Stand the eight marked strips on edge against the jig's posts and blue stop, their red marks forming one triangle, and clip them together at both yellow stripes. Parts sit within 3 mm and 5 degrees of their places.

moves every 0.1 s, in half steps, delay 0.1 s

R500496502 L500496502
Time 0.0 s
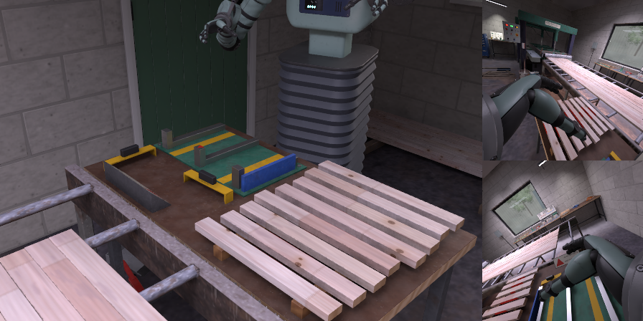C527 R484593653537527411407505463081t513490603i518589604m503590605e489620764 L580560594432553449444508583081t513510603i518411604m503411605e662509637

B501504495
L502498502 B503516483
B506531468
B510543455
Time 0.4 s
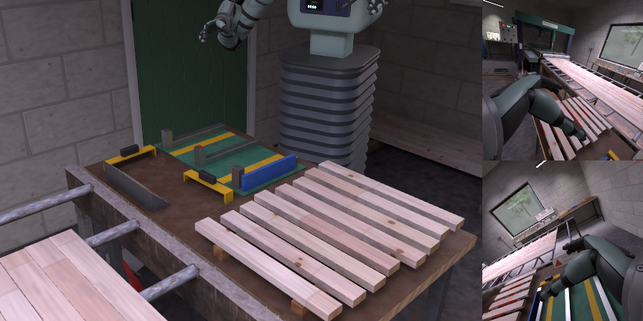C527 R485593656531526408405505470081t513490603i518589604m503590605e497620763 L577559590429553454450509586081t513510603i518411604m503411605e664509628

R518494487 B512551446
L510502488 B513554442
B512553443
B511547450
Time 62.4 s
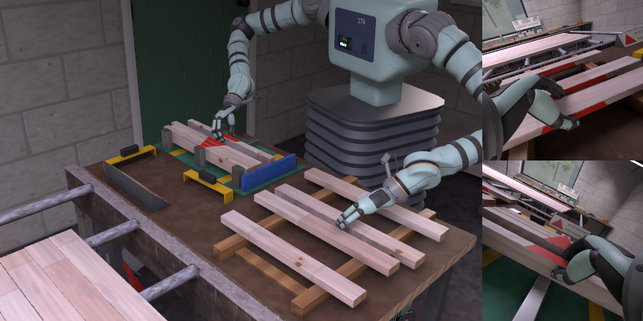C527 R488665614508589455425476439016t512524604i517552605m504552605e502599714 L565667501458584536572507569045t513489604i518432605m504432605e666610526

R506494497497504507500t500499500i500501500m500501500 Lt500495500i500505500m499505500
R506492499494508513500t501499500i500502500m500502500 Lt500496500i500499500m500499500
R506492501489510522500t501498500i500502500m500502500 Lt500501500i500501500m499500500
R507492503487514529500t501495500i500506500m500507500 Lt501486498i500510498m500505499
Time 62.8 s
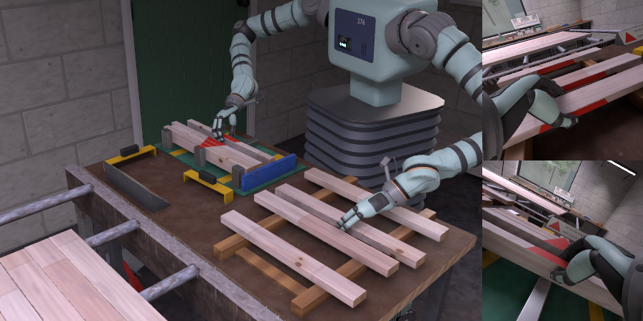C527 R489664613498587451424466444021t512521604i517555605m504555605e506605717 L565669501459583537572505569041t513487604i518433605m503433605e665610526

R505490503487516531500t501489500i500512500m500512500e538554510 Lt502471492i499521495m500511497
R504490501488514528500t500489500i500514500m500513500e535548502 Lt504460485i499527492m501515496
R499494494491510520500i500510500e524538496
R492496487494508513500 Lt504460484i500528491m500515496
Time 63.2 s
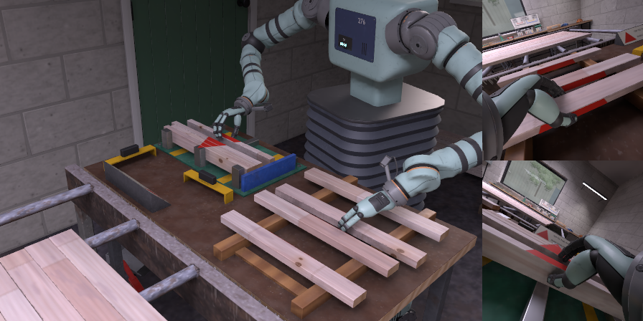C527 R488662612475580445428447455045t512510604i517569605m504568605e513615717 L565669501459583537572505569036t513484604i517436605m504436605e665610526

R485498482i501501500
R480498477
R484498476 Lt505460483i498527491
R490496479t501501501 L500494502
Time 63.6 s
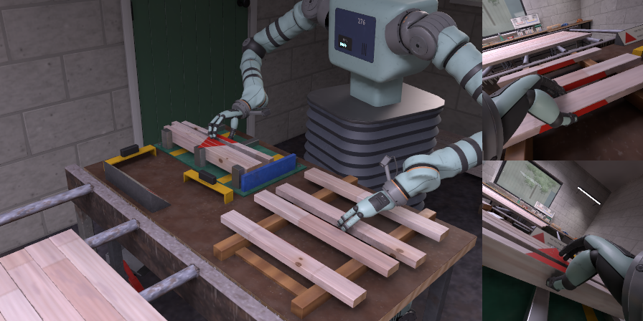C527 R484662607473579445428445457048t512508604i518569605m504569605e513618713 L565668501459583537572505569035t513485605i519437605m503436605e665610526

R493496483 L500478502
R498496486 L499458504
R509492503e498494500 L491446510504498497500
R521484515t501502500e500490514 L483442517507498493500
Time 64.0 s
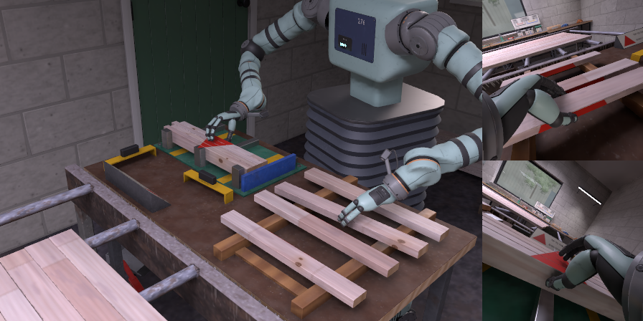C527 R484662605473579445428445457047t513509605i518569605m504569605e512618711 L564662502459583537572504570035t513485605i518437605m503436605e666607524

R528460510498498500500e498488514 L468448526511498490500
R532440495496498503500e493488505 L457460534514496488500
R534436470493496507500t500500499e491500485 L450464539518494485500
R536444447489492510500e494514464 L444464542519494483500
